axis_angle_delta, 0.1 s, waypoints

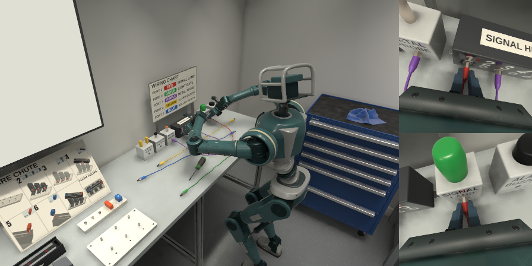R 633 -230 903, 63 0 -78, 0 -100 0, 13. L 629 59 904, 62 0 -78, 1 -100 1, 13. Base. Camera -317 1164 1774, 51 -69 -52, -80 -60 0

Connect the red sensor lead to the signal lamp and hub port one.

right position: 0.0 0.0 -0.1; rotation: 0.37 0.71 0.60 0.5; gripper: 0.0
left position: 0.2 0.0 0.0; rotation: 0.33 0.93 -0.13 0.4; gripper: 0.0
base: 0.0 0.0 0.0
